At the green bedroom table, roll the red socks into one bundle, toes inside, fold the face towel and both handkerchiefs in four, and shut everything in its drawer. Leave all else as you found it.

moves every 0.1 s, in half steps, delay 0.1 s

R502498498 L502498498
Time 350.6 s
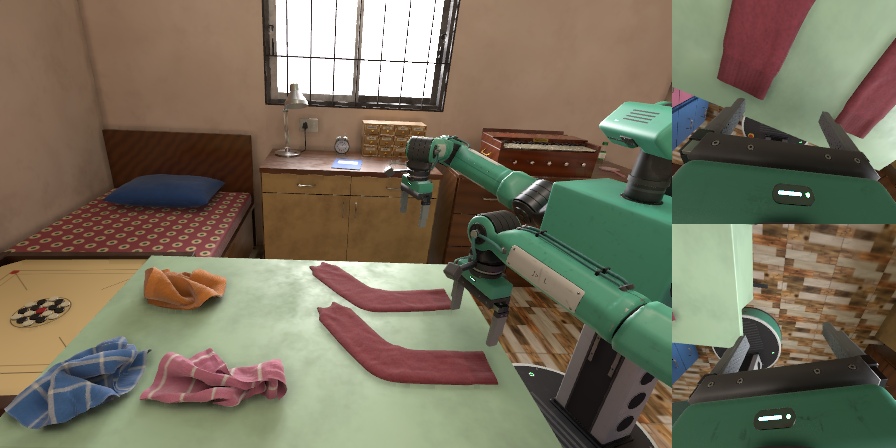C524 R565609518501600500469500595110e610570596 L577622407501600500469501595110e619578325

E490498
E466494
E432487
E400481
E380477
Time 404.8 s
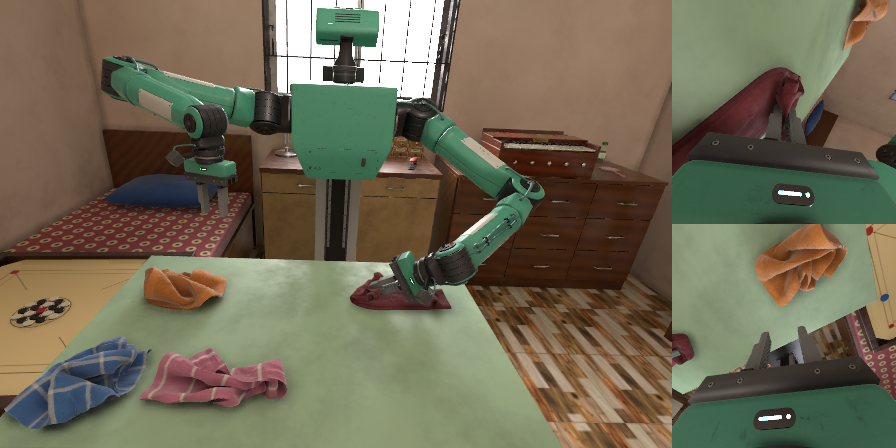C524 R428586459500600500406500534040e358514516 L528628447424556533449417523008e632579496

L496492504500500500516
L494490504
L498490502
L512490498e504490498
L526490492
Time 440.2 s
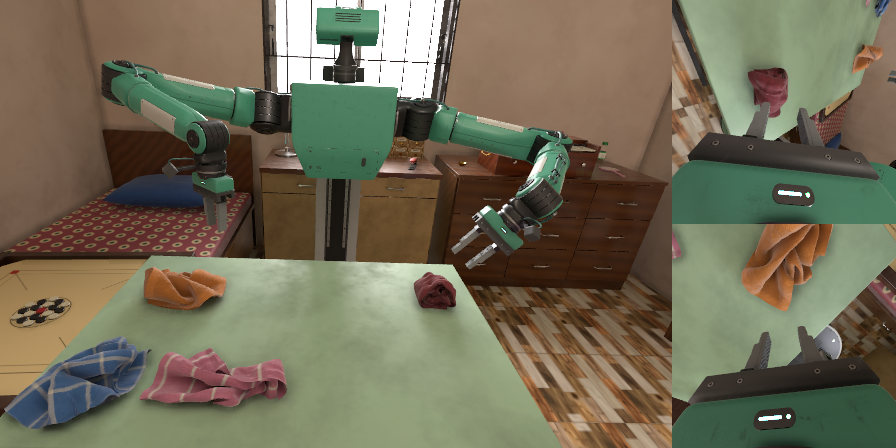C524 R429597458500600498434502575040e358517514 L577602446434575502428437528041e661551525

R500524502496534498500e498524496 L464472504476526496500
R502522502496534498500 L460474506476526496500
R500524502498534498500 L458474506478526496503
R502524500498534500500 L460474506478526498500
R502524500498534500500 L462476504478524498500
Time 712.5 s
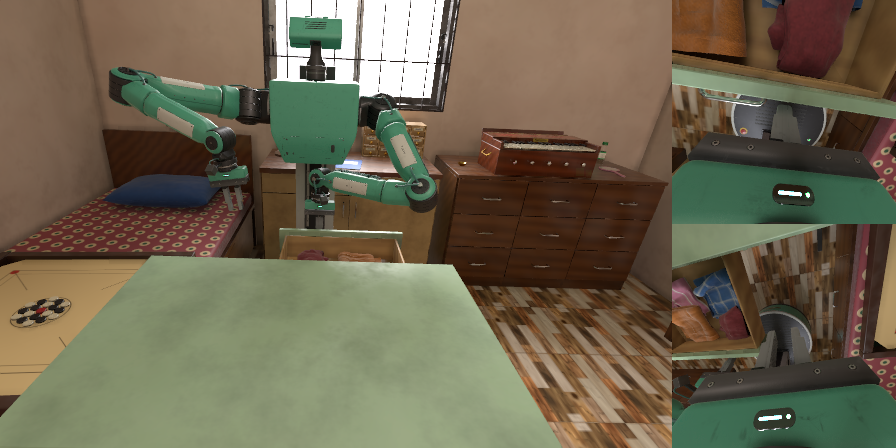C524 R424608524515599500401515499021e337522559 L490649565501599486400501499000e574591534

L500498466494502502500e510480492
L502498458492500502500e510482494
L502498442488498500500e510480490
L502498436486498500500e508478490
L502498438486500500500e508478492
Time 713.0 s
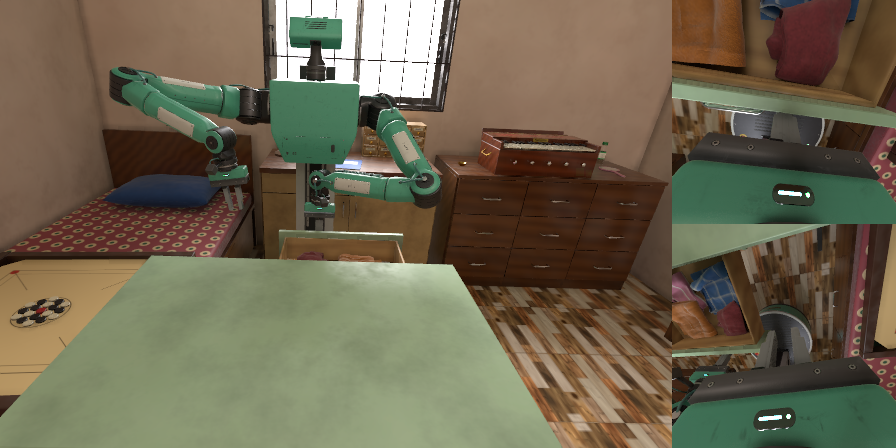C524 R424608524515599500401515499021e337522559 L490649555500598482400500499000e576587532

L500498440486500500500e508480492
L500498440486500500500e506480492
L500498440486500500500e506482492
L500496438484500500500e506482492
L500496438484498500500e504482492
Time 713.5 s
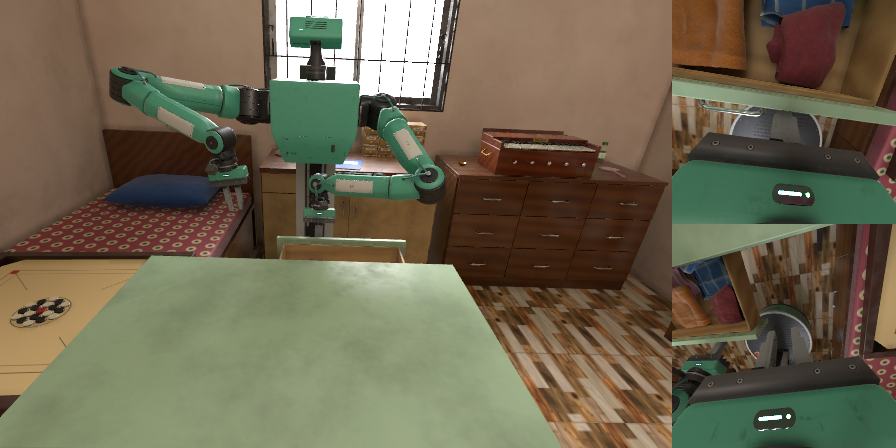C524 R424608524515599500401515499021e337522559 L490649543500597475400500500000e578583530

L500496438486498500500
L500496438486500500500
L500494440
L500494440
L500494440
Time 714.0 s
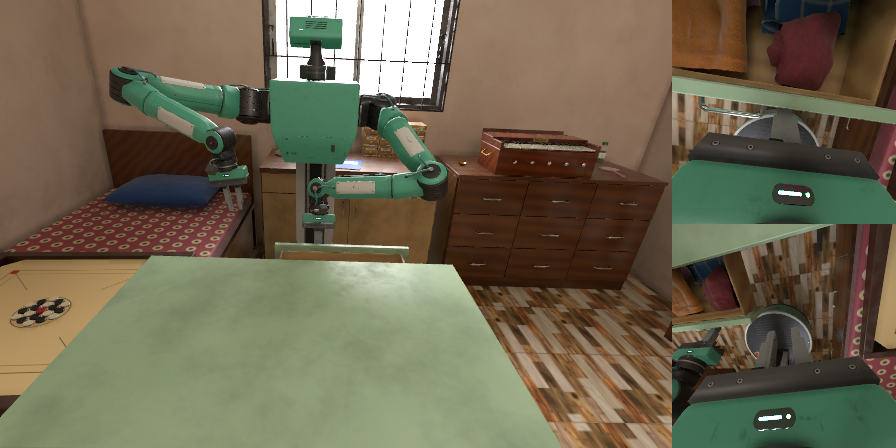C524 R424608524515599500401515499021e337522559 L490649531501595468400501500000e579579529

L500494440e504480492
L500494440e502478490
L500494440e502482492
L500494440e502484494
L500494440e500486494
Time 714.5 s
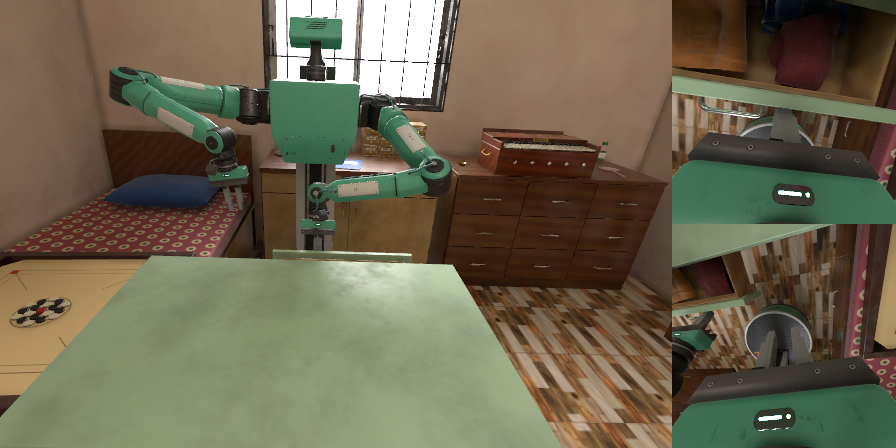C524 R424608524515599500401515499021e337522559 L491649517501595468400501500000e580575528

L500494440e500486494
L500494440e498488494
L500494440e496488494
L500494444e496488494
L500494460
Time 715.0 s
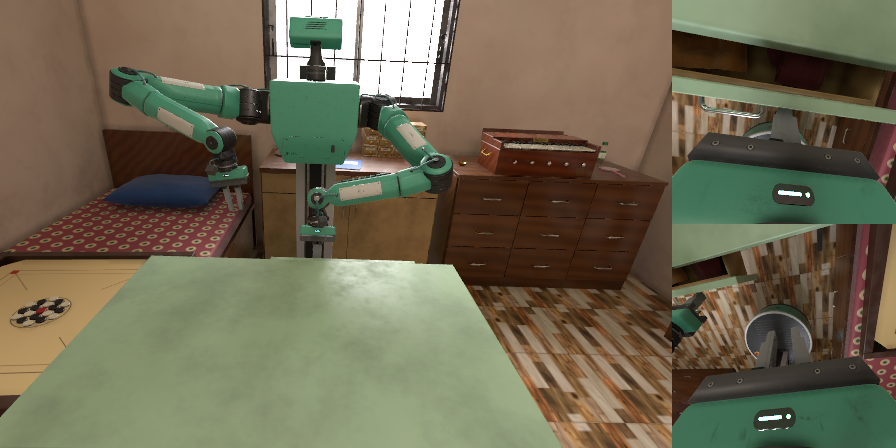C524 R424608524515599500401515499021e337522559 L491649504501595468400501500000e579573526

hold
hold
hold
L498494482
L498494474
L498494468
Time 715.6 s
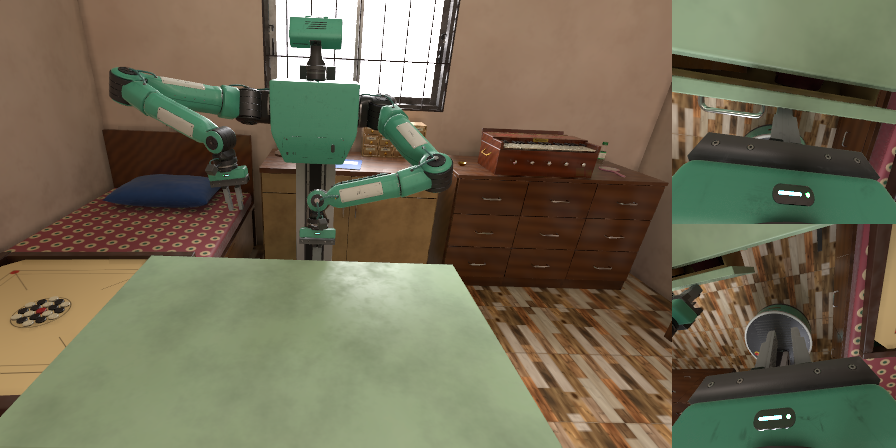C524 R424608524515599500401515499021e337522559 L491649502501595468400501499000e579572526

L498494468494500502500
L498494468
L500494470
L500494474
L498494478
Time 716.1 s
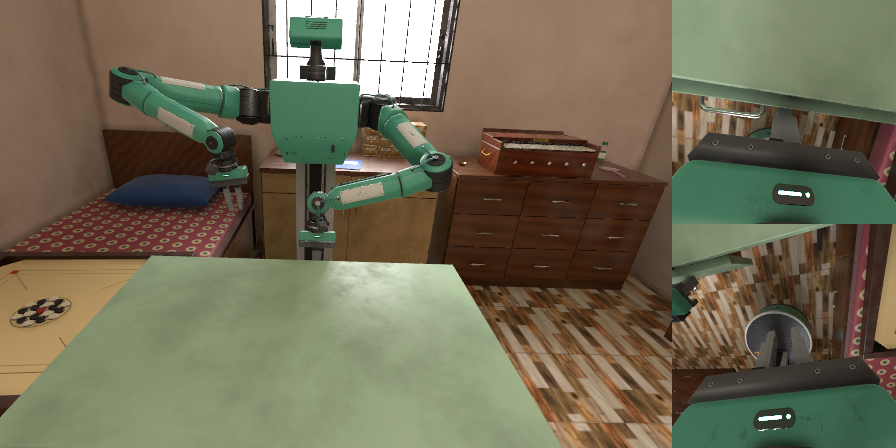C524 R424608524515599500401515499021e337522559 L491649497500595468400500499000e579572526

L498494480
L498494480
L498494480
L498494480
L498494480
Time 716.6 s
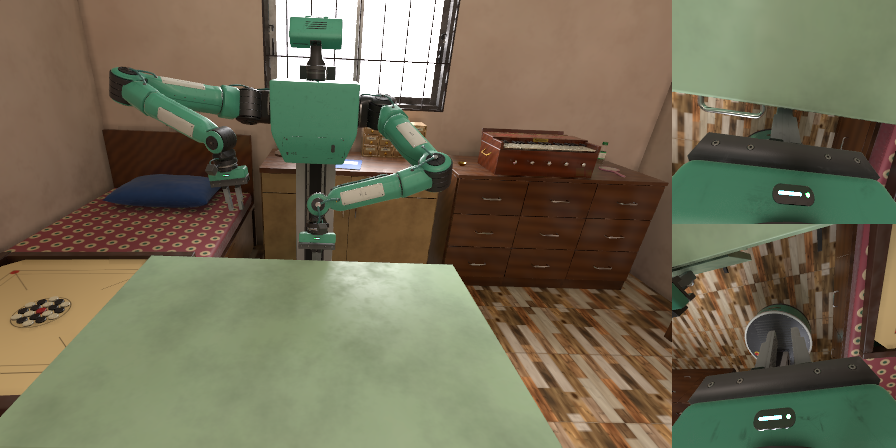C524 R424608524515599500401515499021e337522559 L491649494501595468400500499000e578572525

L498494480
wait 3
L498494486
hold
L498494484
L498494482
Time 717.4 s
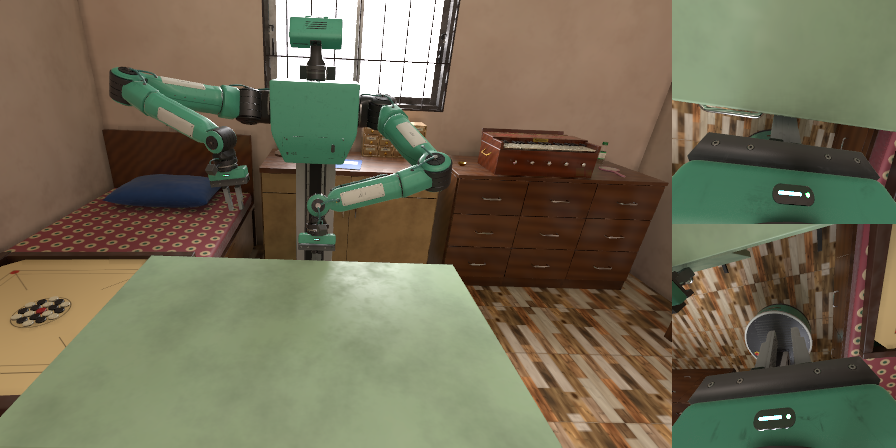C524 R424608524515599500401515499021e337522559 L491649493501595468400501499000e578572525

hold
hold
L498492502
L498488520e504496500
L500484540e508496502
L506480550498500500517e512496504
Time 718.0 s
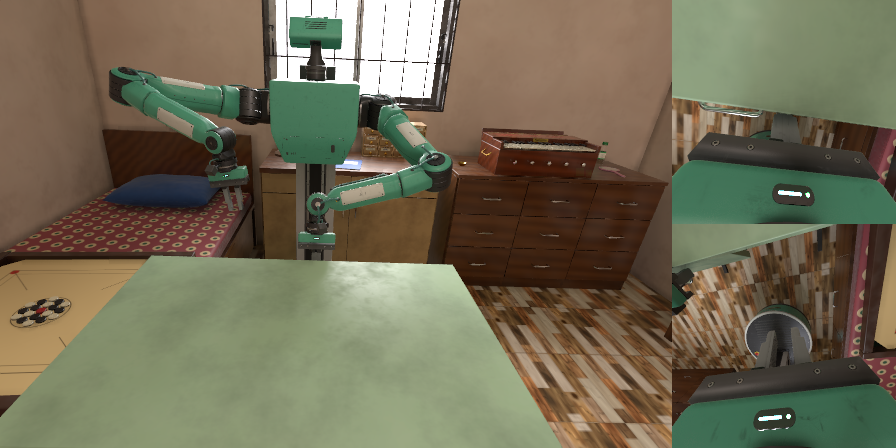C524 R424609524515599500401515499021e337522559 L490648495500594466400500499000e579571525

L510472550502500500500e516492504
R502498502500500502508 L512464546504500502530e520486504
R502498500 L514456544506500502500
R502496502500500500511 L518452542506500502516
R502494502 L522448540508502502500
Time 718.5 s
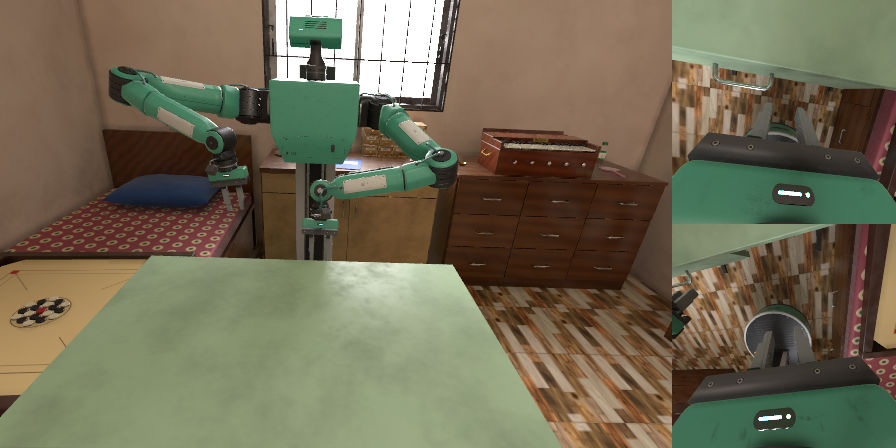C524 R424608524514599500401514499039e337522559 L493639507499595469400499499044e585567527

R500494502500500500510 L528450536508502502508
R502494502 L534452530506500502500
R502496502500500500510 L542456524506500502509e546468516
R502496502 L552458518506500502500
R500494502500500500510 L556458514506500502508
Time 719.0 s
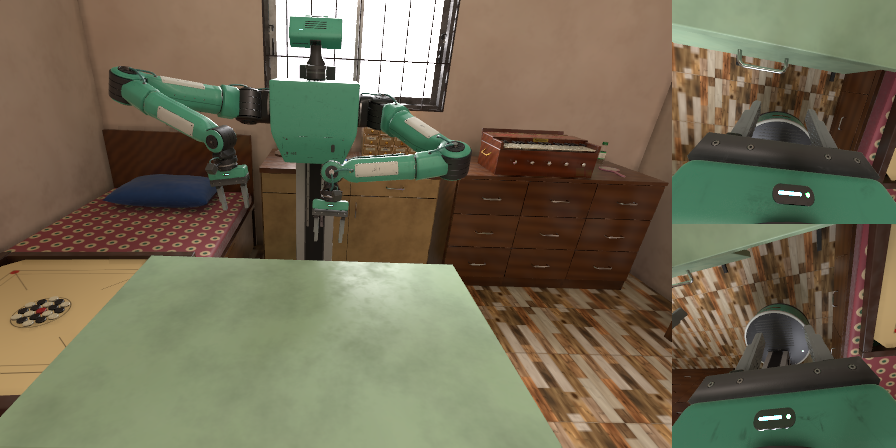C524 R424608524514599500401514499060e337522559 L502627515497597475400497500067e597560531

L556458514
R502496502500500500510 L556458512504500500509
R502496502 L556458512506500500500
R500494500500500500510 L556458512506500502508
L556458512506500502500e554466544
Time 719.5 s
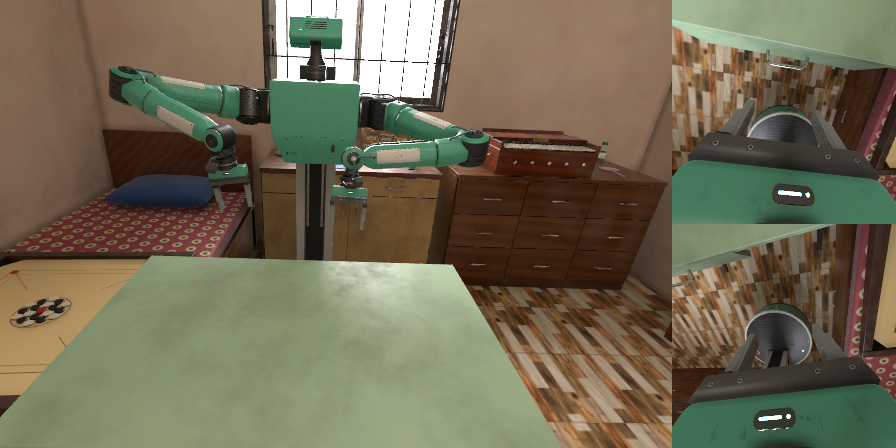C524 R424607524514599500401514499090e337521560 L517615518495598479400495500092e611553541

R502496502498500500510 L556458514506500502508
R502496504 L556458512
R500496502 L552462514504500500500
L532476508
L512490504
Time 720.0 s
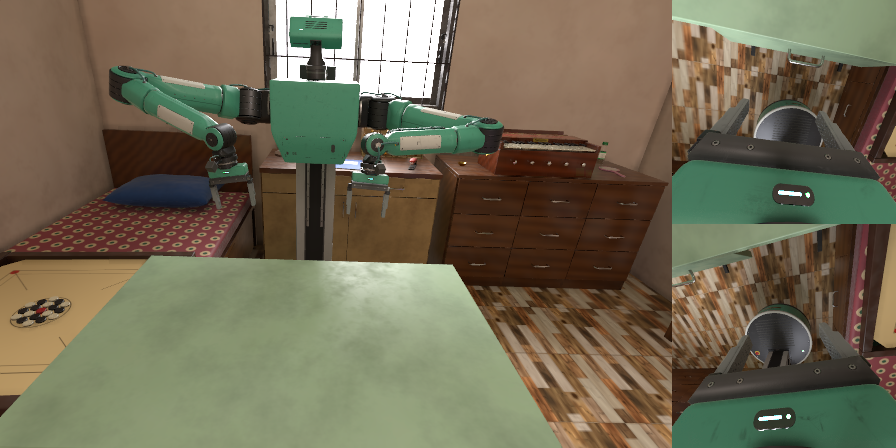C524 R424606524514599500401514499100e337521560 L530606521494598483400494500100e623546552

R500498502
L500498502500500500500
L500498502
hold
hold
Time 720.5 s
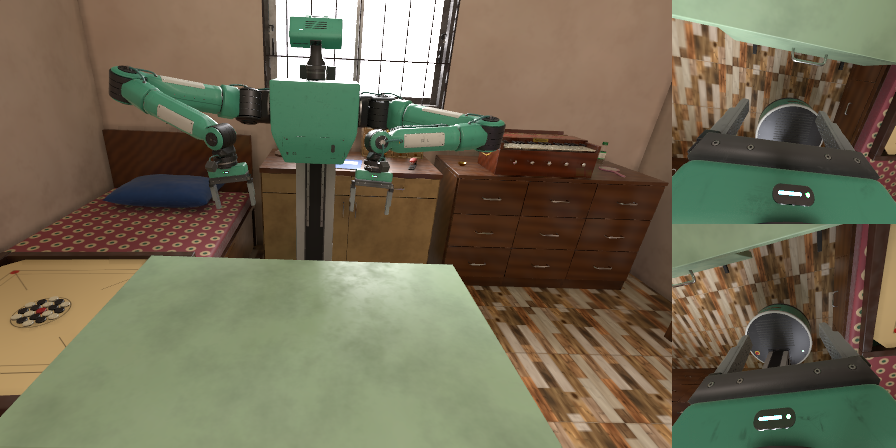C524 R424606524514599500401514499100e337521560 L530606521494598484400494500100e623546553

hold
hold
hold
hold
hold
